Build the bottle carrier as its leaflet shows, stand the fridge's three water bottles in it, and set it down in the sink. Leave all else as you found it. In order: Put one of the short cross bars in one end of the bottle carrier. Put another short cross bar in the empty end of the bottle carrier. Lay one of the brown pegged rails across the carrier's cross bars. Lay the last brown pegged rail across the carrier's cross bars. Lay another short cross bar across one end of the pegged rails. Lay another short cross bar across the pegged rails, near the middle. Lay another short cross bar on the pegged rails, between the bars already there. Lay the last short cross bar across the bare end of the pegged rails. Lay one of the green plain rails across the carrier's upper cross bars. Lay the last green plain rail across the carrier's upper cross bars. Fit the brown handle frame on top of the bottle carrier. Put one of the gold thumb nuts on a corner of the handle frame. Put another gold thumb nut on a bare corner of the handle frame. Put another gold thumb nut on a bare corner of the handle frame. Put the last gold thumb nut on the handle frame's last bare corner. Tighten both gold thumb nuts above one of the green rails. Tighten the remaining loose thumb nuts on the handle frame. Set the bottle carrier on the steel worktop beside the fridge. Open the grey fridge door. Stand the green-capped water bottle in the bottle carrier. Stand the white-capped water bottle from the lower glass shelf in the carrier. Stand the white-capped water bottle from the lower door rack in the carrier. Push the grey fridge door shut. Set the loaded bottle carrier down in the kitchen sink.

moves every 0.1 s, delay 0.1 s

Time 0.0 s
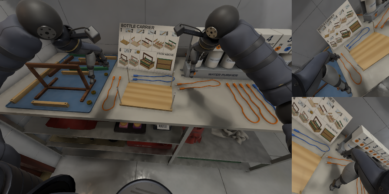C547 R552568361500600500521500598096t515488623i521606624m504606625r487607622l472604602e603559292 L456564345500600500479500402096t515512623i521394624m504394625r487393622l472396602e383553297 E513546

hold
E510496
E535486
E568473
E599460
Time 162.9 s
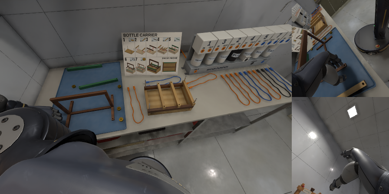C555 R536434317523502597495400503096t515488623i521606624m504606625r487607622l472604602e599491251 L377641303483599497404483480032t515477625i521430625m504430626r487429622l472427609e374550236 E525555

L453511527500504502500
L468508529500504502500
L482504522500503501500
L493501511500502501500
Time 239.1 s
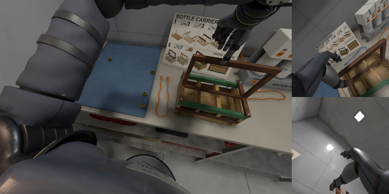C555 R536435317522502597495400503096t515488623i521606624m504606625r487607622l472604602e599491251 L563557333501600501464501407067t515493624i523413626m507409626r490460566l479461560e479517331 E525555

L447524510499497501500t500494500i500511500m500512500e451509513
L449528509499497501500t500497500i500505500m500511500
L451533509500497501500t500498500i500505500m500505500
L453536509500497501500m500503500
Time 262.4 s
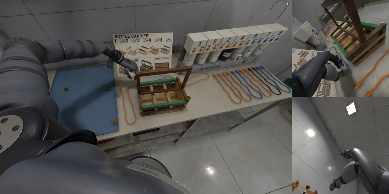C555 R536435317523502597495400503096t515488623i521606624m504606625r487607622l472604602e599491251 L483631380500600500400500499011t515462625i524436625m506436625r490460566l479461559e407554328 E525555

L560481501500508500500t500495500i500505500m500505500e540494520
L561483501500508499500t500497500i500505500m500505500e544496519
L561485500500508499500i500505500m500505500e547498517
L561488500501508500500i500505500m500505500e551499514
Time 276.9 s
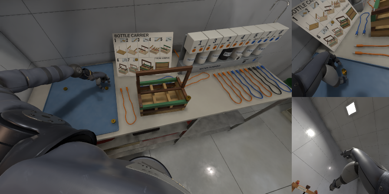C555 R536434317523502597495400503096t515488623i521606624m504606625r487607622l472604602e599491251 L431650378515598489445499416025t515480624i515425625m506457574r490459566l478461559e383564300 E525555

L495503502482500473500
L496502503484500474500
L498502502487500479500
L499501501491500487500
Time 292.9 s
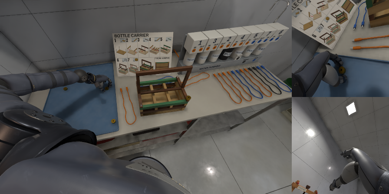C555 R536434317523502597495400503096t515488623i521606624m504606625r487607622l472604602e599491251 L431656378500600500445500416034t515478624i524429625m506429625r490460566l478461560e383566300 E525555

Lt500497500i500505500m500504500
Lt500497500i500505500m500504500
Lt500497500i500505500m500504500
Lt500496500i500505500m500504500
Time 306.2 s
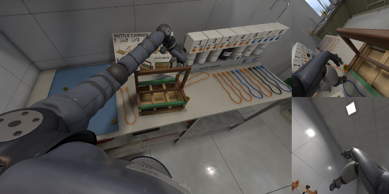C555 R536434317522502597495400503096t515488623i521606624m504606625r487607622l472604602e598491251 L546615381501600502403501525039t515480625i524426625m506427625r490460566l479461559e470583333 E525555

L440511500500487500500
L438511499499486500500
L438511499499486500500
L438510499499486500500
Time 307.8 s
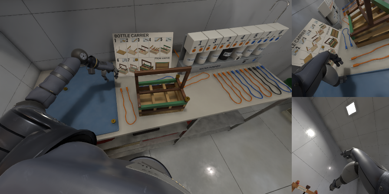C555 R536434317522502597495400503096t515488623i521606624m504606625r487607622l472604602e599491251 L443633379501600502415502447039t515480625i524426625m506427625r490460566l479461559e393594295 E525555

L438511500500485501500
L437511499500486500500
L437511499499486500500
L438511499499486501500
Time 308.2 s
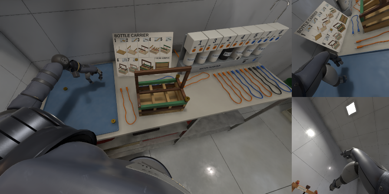C555 R536434317522502597495400503096t515488623i521606624m504606625r487607622l472604602e599491251 L416637379501600501429501430039t515480625i524426625m506427625r490460566l479461559e387593285 E525555

L438511499500486501500
L438511499500486501500
L438511499499486500500
L438511499499486500500
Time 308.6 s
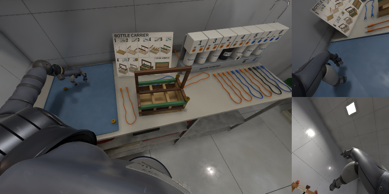C555 R536434317522502597495400503096t515488623i521606624m504606625r487607622l472604602e599491251 L389642378500600501445501417039t515480625i524426625m506427625r490460566l479461559e386593282 E525555

L440511500500486501500
L443510500500487501500
L456507500500490501500
L472504500500493501500
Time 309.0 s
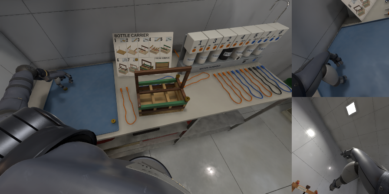C555 R536434317522502597495400503096t515488623i521606624m504606625r487607622l472604602e599491251 L364647378501600500463501407039t515480625i524426625m506427625r490460566l479461559e386590286 E525555

L486502500
hold
hold
hold
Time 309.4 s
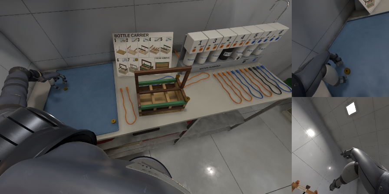C555 R536434317523502597495400503096t515488623i521606624m504606625r487607622l472604602e599491251 L356648378500600500469501405039t515480625i524426625m506427625r490460566l479461559e386588290 E525555

hold
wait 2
L502505500
L503510500
L502514500499500500500
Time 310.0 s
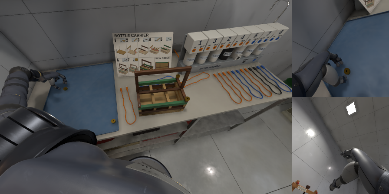C555 R536434317523502597495400503096t515488623i521606624m504606625r487607622l472604602e599491251 L356648378500600500469500405039t515480625i524426625m506427625r490460566l479461559e387589290 E525555

L501515500
L502514499
L501511499
L500506500
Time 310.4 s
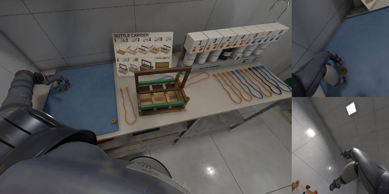C555 R536434317523502597495400503096t515488623i521606624m504606625r487607622l472604602e599491251 L357655377500600499469499405039t515480625i524426625m506427625r490460566l479461559e389591292 E525555

L500502500
hold
hold
Lt500495499i500504500m500503500
Lt500494500i500505500m500504500
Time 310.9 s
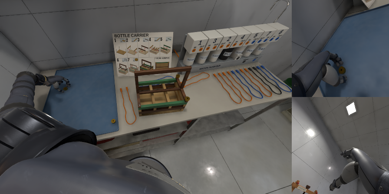C555 R536434317523502597495400503096t515488623i521606624m504606625r487607622l472604602e599491251 L357656377500600499469499405039t515480625i524426625m506427625r490460566l479461559e389591293 E525555

Li500505500m500504500
Lt500496500i500505500m500504500
Lt500495500i500505500m500504500
Lt500495500i500505500m500504500
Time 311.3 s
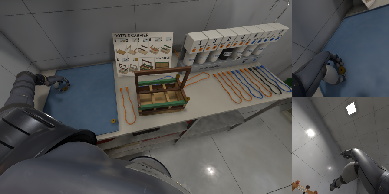C555 R536434317523502597495400503096t515488623i521606624m504606625r487607622l472604602e599491251 L357656377500600499469499405028t515475625i524432625m506432625r490460566l479461559e389591293 E525555

Lt500495500i500505500m500504500
Lt500495500i500505500m500504501
Lt500500499i499500500m500504501
Lt500500499i500499499m500505500
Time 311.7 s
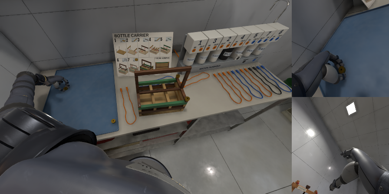C555 R536434317523502597495400503096t515488623i521606624m504606625r487607622l472604602e599491251 L357656377500600499469499405020t515472625i524437626m506436625r490460566l479461559e389591293 E525555

Lt501493499i499504499m500501499
Lt501489498i500506499m500501498r500500497l500500498
Lt501492499i500504500m500499499
Lm500501499r500500497l500500497
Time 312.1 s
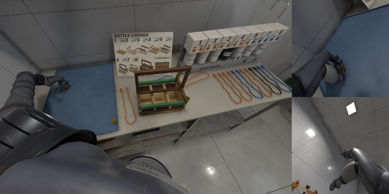C555 R536434317523502597495400503096t515488623i521606624m504606625r487607622l472604602e599491251 L357656377500600500469500405019t515471625i524437626m506438625r490460565l479461559e389591292 E525555

Li499505499r500499498
Lt501492498m500503499r500499498l500499498
Lr500499498l500499498
Lt501493499i499504499m500502500
Lt500498500i500501500m500501500r500501500l500501500
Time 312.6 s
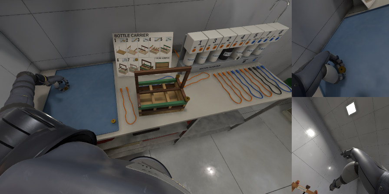C555 R536434317523502597495400503096t515488623i521606624m504606625r487607622l472604602e599491251 L357656377500600500469500405018t515471625i524437626m506438625r490459561l479460555e389591293 E525555

Lt500501500i500499500m500499500r500501501l500501501
Lt500502500i500498500m500497500
Lt500503500i500496500m500496500
Lt500504500i500495500m500495500
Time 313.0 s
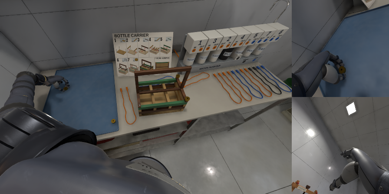C555 R536434317523502597495400503096t515488623i521606624m504606625r487607622l472604602e599491251 L357656377500600500469500405021t514473625i524436626m506436625r490460561l478461555e389591293 E525555

Lt501510499i500488499m500491500r500500502l500500502
Lt501510499i499488499m500493500
Lt501508499i499490499r500500502
Lt500501500r500500502l501500502
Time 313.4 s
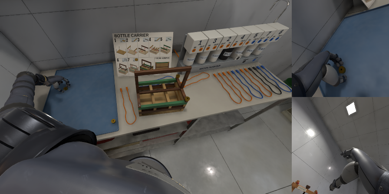C555 R536434317523502597495400503096t515488623i521606624m504606625r487607622l472604602e599491251 L357656377500600499469499405039t515481624i524426625m506428625r490460563l478461557e389591293 E525555

Lt500498500i500502500m500498500
Lt500497500i501504500r500500502
L500498500i501504500l500500501
L500491500m500499501
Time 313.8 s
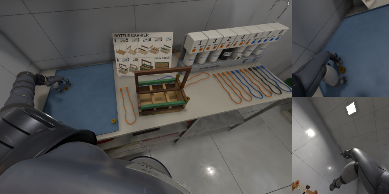C555 R536434317523502597495400503096t515488623i521606624m504606625r487607622l472604602e599491251 L357656377500600500469500405041t515481624i524424625m506426625r491460565l479461559e389591292 E525555

L500483500i500501501m500500501
L500479500m500501500
L500481500
L500488500
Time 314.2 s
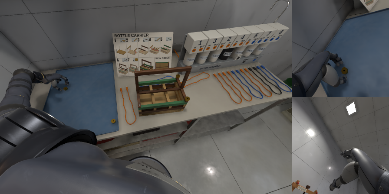C555 R536434317523502597495400503096t515488623i521606624m504606625r487607622l472604602e599491251 L357651377500600500469500405040t515481624i524426626m506426626r491460566l479461560e387590290 E525555

hold
hold
hold
hold
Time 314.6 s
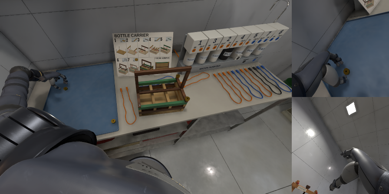C555 R536434317523502597495400503096t515488623i521606624m504606625r487607622l472604602e599491251 L357648378500600500469500405040t515481624i524426626m506426625r491460566l479461560e386589289 E525555

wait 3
L501505500
L501510500501499500500
L501514500
L501515500
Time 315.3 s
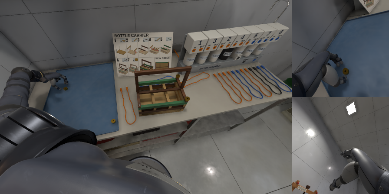C555 R536434317523502597495400503096t515488623i521606624m504606625r487607622l472604602e599491251 L357650377500600500469500405040t515481624i524426626m506426625r491460566l479461560e387590289 E525555

L501515500
L500512500
L500506500
hold
